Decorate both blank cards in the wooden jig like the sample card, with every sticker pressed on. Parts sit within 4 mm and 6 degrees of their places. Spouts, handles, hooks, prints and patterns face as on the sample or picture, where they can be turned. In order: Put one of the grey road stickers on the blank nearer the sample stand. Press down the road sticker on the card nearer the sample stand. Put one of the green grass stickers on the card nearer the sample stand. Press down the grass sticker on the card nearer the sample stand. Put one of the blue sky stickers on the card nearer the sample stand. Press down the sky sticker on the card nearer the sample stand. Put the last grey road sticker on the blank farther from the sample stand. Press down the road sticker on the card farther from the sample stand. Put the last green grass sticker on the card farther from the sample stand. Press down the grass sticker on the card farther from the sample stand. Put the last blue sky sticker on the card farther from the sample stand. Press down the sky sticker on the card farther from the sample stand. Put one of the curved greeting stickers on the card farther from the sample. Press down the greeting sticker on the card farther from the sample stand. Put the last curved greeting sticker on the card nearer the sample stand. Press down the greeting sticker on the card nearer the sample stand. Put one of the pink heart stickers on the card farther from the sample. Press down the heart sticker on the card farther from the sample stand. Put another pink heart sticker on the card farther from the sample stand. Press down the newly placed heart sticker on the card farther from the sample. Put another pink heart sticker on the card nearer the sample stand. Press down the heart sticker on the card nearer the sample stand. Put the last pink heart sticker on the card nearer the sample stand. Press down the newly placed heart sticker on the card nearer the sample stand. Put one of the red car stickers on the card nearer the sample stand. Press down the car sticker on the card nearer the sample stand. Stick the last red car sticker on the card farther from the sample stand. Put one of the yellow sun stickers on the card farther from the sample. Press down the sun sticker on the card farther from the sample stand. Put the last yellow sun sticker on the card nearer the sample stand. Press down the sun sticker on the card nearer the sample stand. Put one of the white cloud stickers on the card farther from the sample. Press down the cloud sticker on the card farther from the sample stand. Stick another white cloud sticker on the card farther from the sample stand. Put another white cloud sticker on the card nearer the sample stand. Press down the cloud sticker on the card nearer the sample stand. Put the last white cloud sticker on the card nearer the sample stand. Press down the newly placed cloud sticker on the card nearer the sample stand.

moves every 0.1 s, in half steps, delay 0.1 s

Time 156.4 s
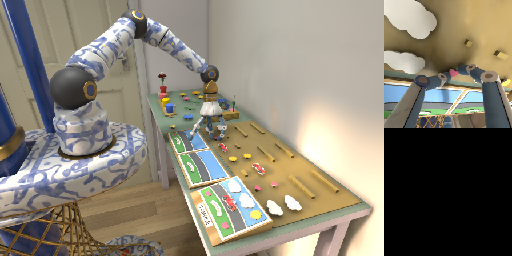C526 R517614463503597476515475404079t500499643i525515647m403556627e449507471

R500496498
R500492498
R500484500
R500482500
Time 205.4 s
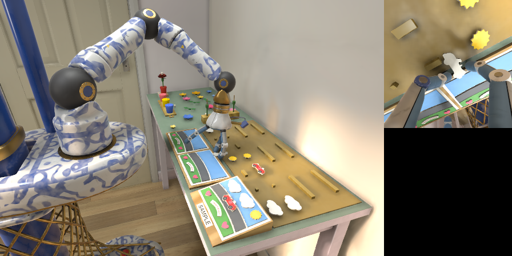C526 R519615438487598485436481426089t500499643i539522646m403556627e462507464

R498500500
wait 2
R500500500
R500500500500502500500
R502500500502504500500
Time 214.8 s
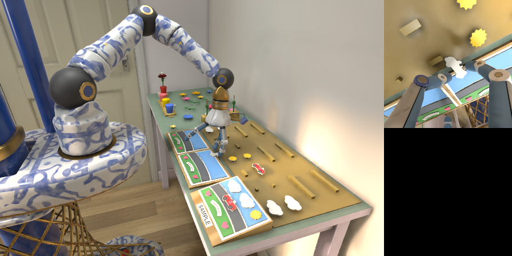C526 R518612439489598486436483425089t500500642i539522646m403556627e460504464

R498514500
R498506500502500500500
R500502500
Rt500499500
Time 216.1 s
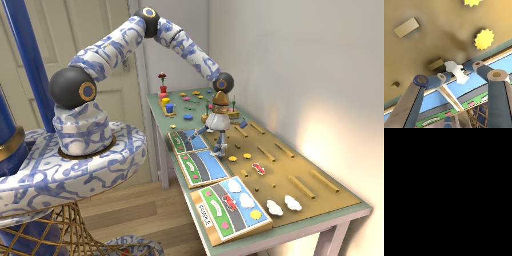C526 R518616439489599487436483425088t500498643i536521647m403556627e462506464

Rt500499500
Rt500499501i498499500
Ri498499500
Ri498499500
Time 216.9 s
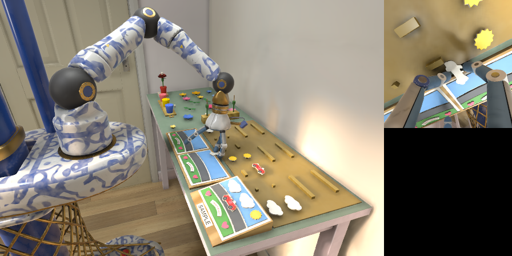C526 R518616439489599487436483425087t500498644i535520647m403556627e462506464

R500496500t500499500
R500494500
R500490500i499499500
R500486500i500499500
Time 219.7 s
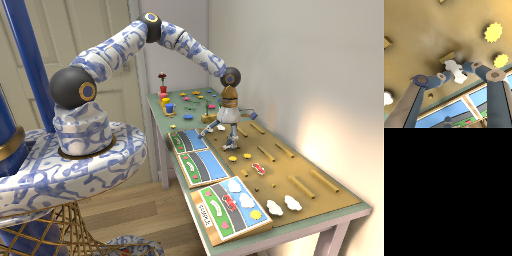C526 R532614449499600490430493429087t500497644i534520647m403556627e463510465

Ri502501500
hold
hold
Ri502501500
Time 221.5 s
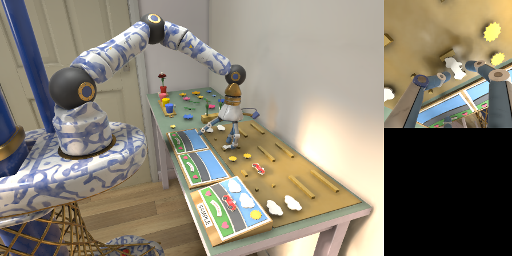C526 R532611449489599489433485428091t500497644i539522647m403556627e466511464

R504492499499494536500
R502492498499494536500
R502494498499494534500
R500498498499494534500
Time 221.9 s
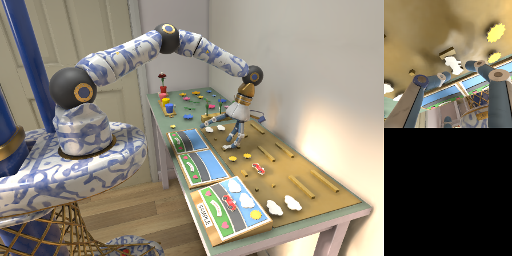C526 R532609449465593487442468425091t500497644i539522647m403556627e478518458

R500502498499494536500
R502504498499494536500
R502504498499496534500
R500502498499498520500
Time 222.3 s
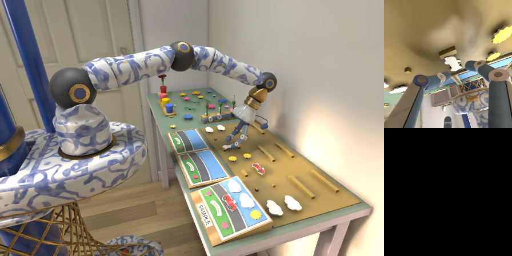C526 R532609448444581483456453423091t500497644i539522647m403556627e489531448

R500502498501500508500
hold
R500500500
Rt500494503i497498500m505497505
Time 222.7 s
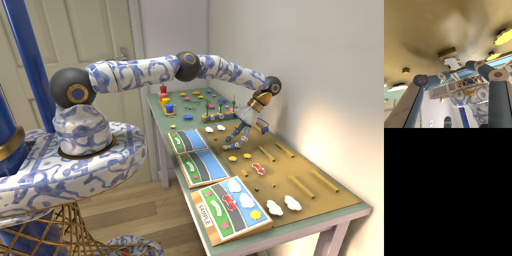C526 R532609448439577483459450423091t500497644i539522647m403556627e494539443

Rt500495503m516491514
Ri497499500m517490514
Rm518490513
Rm519489511
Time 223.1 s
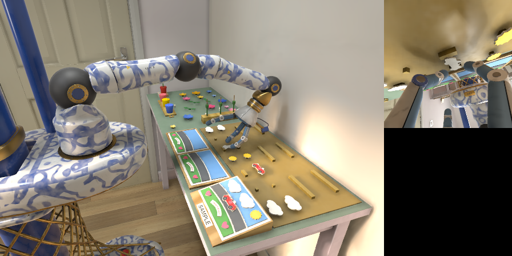C526 R532609448439577483459451423081t500492647i536521647m417548639e493538443

Rm520489509
Rm520489508
Rm520488506
Rm520488504
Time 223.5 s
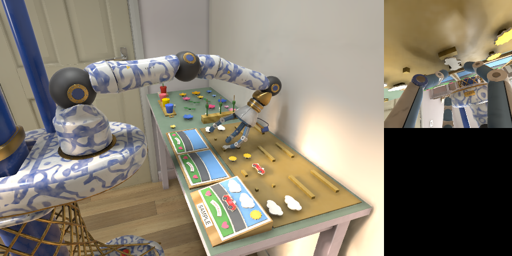C526 R532609448439577483459451423064t500492647i536521647m439535650e493538443

Rm521488502
Rm521488500
Rm518490499
Rm513492498
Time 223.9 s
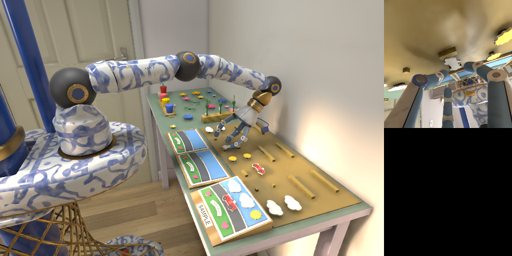C526 R532609448439577483459451423045t500492647i536521647m464521653e493538443

Rm503498500
R502504500500498500500m502499500
R502510500m501500500
R502512498m501500500
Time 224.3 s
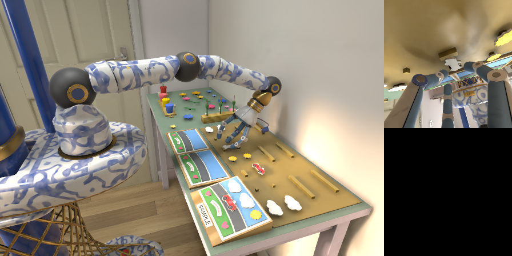C526 R532610448439577482460451423039t500492647i536521647m471516652e494539443

R500512498500500498500
R500508500
R500504500
hold
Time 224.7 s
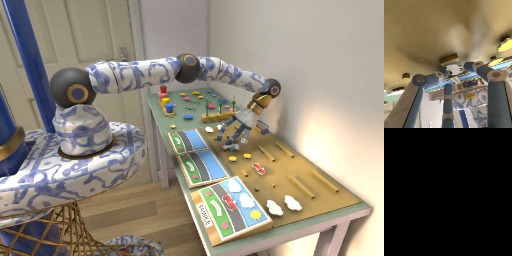C526 R532612448440578482459451423039t500492647i536521647m472516652e494540443

hold
hold
Ri498498500
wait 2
Ri498499500
Ri498499500
Ri498499500
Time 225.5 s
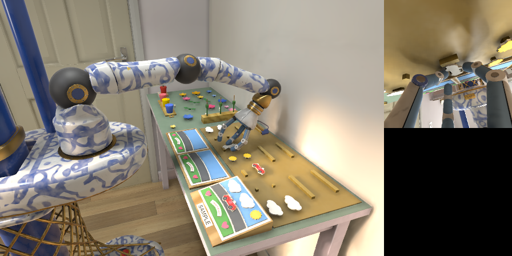C526 R532612448440578482459451423037t500492647i534519647m472517652e494540443

Ri498499500
Ri498499500
hold
hold
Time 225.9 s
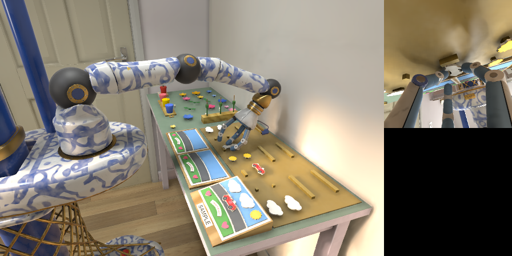C526 R532612448440578482459451423036t500492647i532518647m472517652e494540443

hold
R500498500
R500496500
R500494500
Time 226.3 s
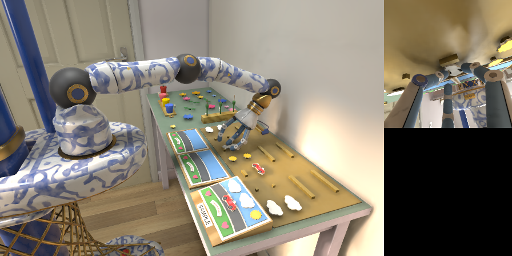C526 R532612448440578482459451423035t500492647i531518647m472517652e494540443

R498494500
R498490500
R500486500
R500484500
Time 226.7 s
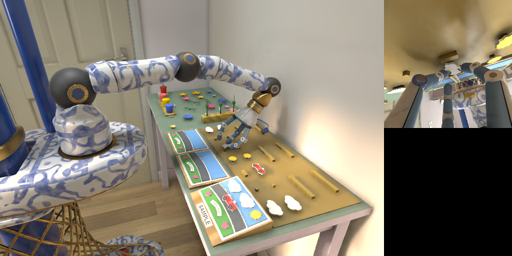C526 R532610448440578482459451423035t500492647i531518647m472517652e493539443

R500482500
hold
hold
R500500498
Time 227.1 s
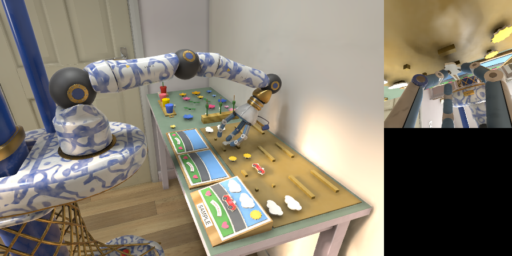C526 R532608448440578482459451423035t500492647i531518647m472517652e493537443

hold
hold
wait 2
Re505496495
Re510488485
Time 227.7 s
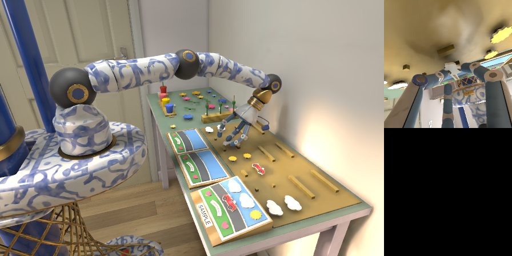C526 R532608448440578482459451423035t500492647i531518647m472517652e493537443

Re511486483
Re504484484
R500498502501500496500
R500494502501500490500
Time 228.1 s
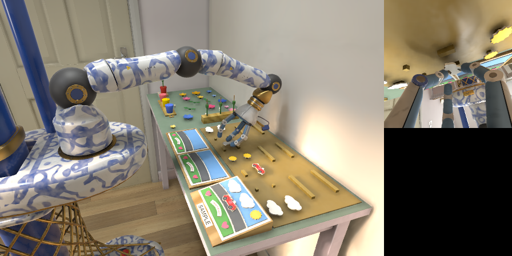C526 R532608448440578482459451423035t500492647i531518647m472517652e495534440

R498492500504500484500
R496492499507500479500
R498490500508498473500e463414519
R498488500507498469500
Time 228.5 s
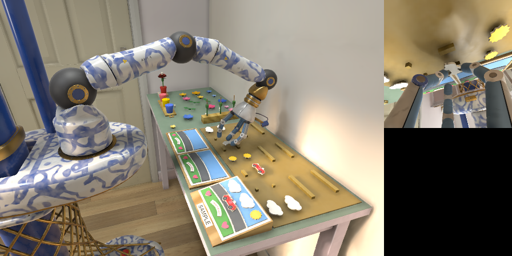C526 R532607448450585486454460421035t500492647i531518647m472517652e491524444

R498488500507500467500
R496488501509500467500
R496490499509500469500
R498490498509500469500
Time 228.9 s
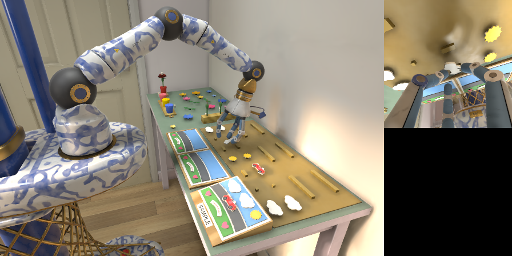C526 R532605448471595491447476419035t500492647i531518647m472516652e482506446

R498490500509498469500
R498492502509498469500
R498492500507500467500
R498492500507500467500
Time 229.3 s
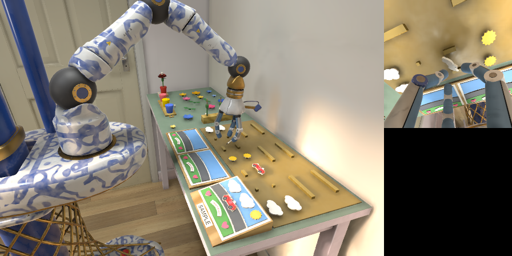C526 R532604449493600497444494418035t500492647i531518647m472516652e472494446

R498492500509500469500
R498494500509500469500
R498496500509500469500
R498496500509498469500
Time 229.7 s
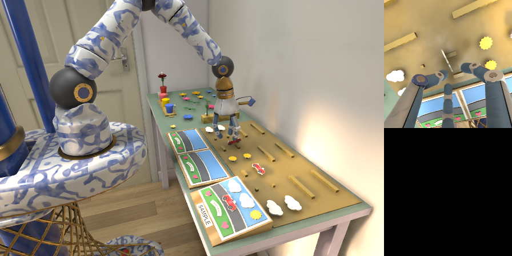C526 R533602449516599504444512418035t500492647i531518647m472516652e465485444

R500496498509498469500
R500498498509500469500
R498500498509500469500
R499500496509500469500
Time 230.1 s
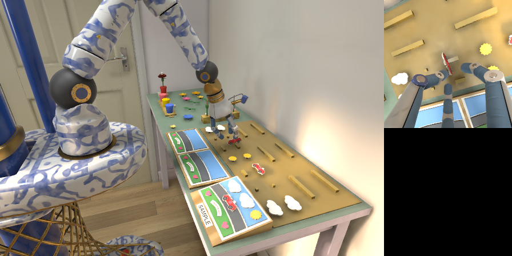C526 R533602449537592510450529419035t500492647i531518647m472516652e463478436

R501498496509500467500
R502496502509498467500
R501496506511498467500
R501500506511498469500
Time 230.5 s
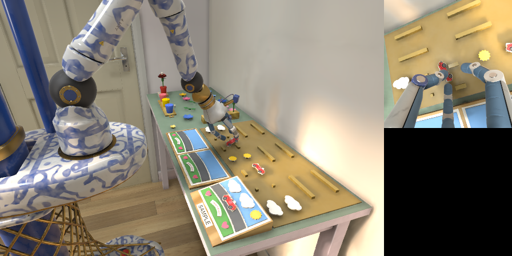C526 R533601449557580515458544421035t500492647i531518647m472516652e472477416

R502502502511498467500
R502504502511498467500
R502504502511498467500
R502504500511498469500
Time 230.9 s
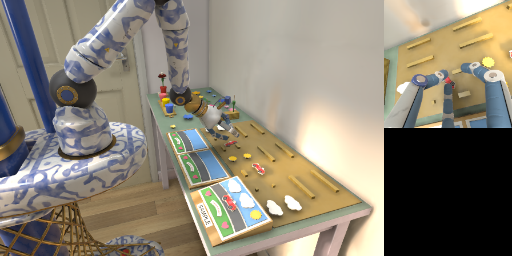C526 R534601449574564521471558424035t500492647i531518647m472516652e480483412

R502506500511500469500
R502506498509500469500
R502506500506500473500
R502504500505500479500
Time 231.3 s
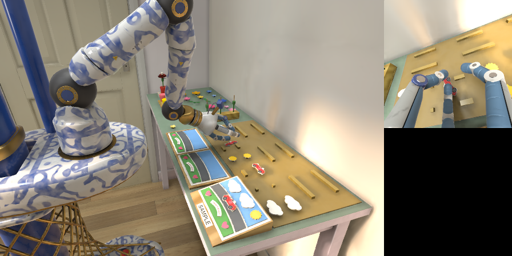C526 R535602449586545525485568428035t500492647i531518647m472516652e489494413

R502502500505500482500
R502502498504500488500
hold
R500500500500500498500
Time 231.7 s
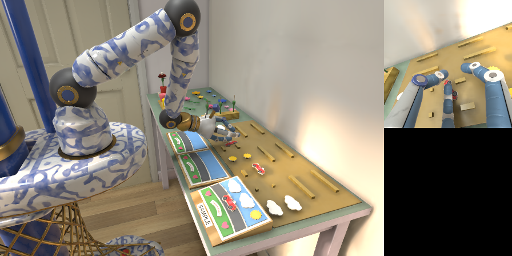C526 R535602450590535527492572431035t500492647i531518647m472516652e494502415

hold
hold
R502498500495496507500m505497497
R506498503489492517500
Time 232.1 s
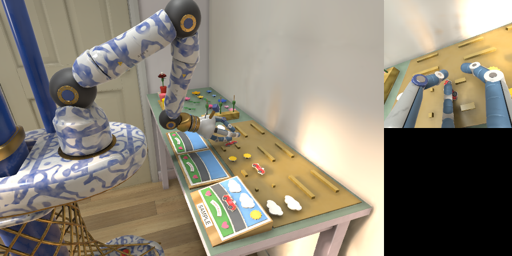C526 R535602450590536527492571430035t500492647i531518647m472516652e494502416

R507498505486488524500m505497497
R507498507483488530500m504497496
R507498507481486532500
R507498505479486533500m502499498
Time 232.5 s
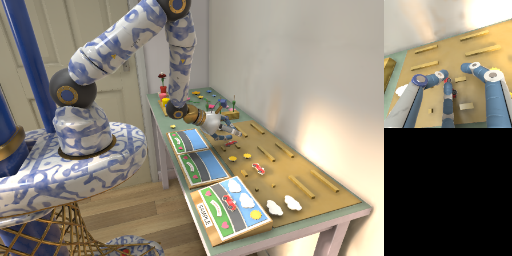C526 R537602451579553529487561422029t500492647i531518647m479512648e488492413

R509500505479486533500
R509502507481486534500
R509504507481486532500
R509504507481484534500
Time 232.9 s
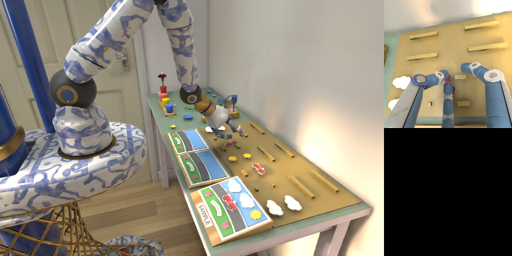C526 R538603452562574527483546413029t500492647i531518647m480512647e480483412

R509504509481484534500
R509504509481486534500
R508506511481486532500
R510506512481486532500
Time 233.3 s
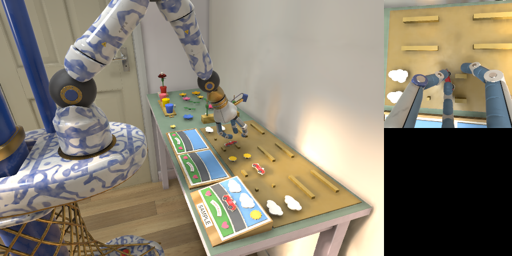C526 R540605454540589521484530406029t500492647i531518647m480512647e475480419

R511508510479486531500e504528557
R511510510479486531500e515536547
R511510508479486531500
R511510510479486531500
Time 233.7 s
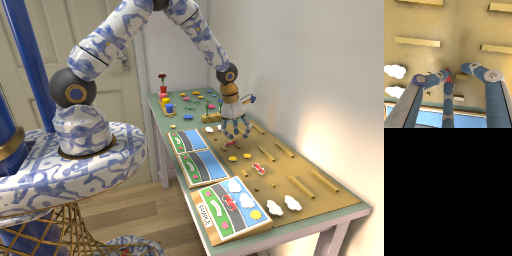C526 R541606456518598511489513401029t500492647i531518647m480512647e476486431

R511512510479486531500
R509514509481486532500
R509512509484488528500
R507510507487490520500
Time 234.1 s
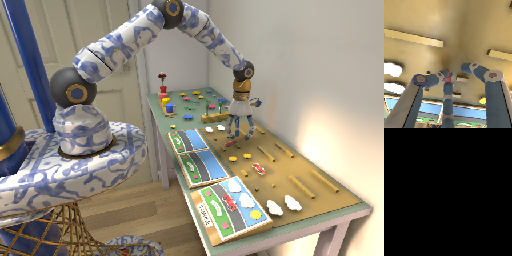C526 R543609457495600497499497400029t500492647i531518647m480512647e482498437

R504506503492494511500
R500502500
hold
hold
Rt500495500i491495502m488507501
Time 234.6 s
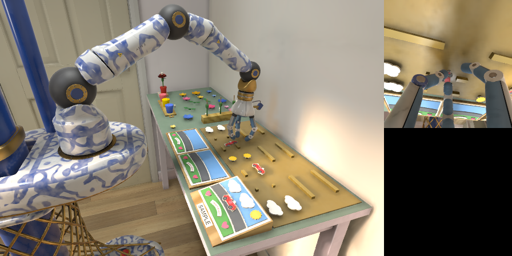C526 R543610458488599492502492400029t500492647i531518647m480512647e486505439

Rm481511504
Ri491495502m480511504
Rt500498500i488493499m480511501
Ri488493498m480512499
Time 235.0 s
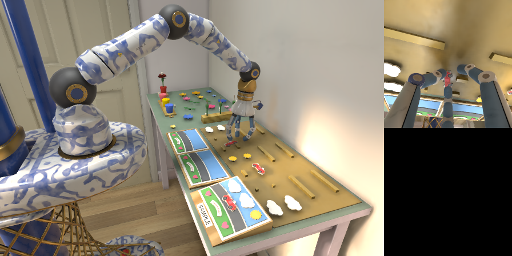C526 R543610458488599492502492400038t500487647i524514649m464521650e486505439

Rm480512498
Rm481511497
Rm485509496
Rm488507497
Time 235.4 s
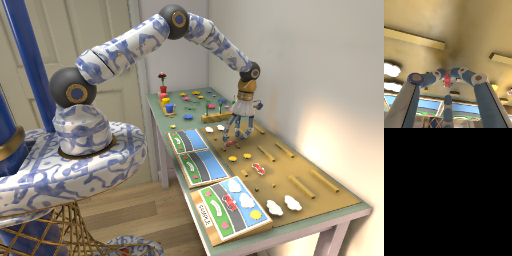C526 R543610458488599492502492400048t500487647i512507647m441534649e486505439

Rm491505498
Rm493504498
Rm494503498
R498498498500502500500
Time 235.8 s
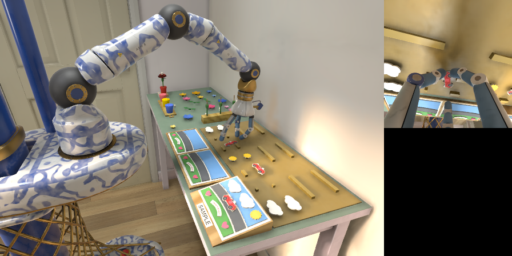C526 R543610458488599492502492400057t500487647i512507647m428542646e486505439

R495496491500514500500
R489492480500528500500
R481494465500534500500
R472496453500534500500
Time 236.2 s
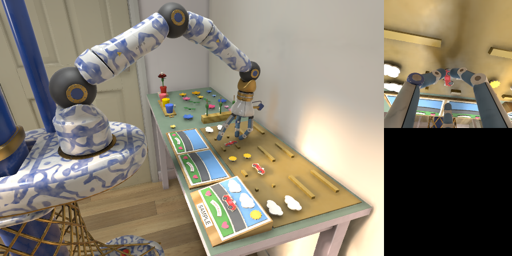C526 R542609456487599493493492401060t500487647i512507647m424544644e485503439

R469500447500534500500
R471506449500534500500
R483516465500526500500
R494522487500516500500
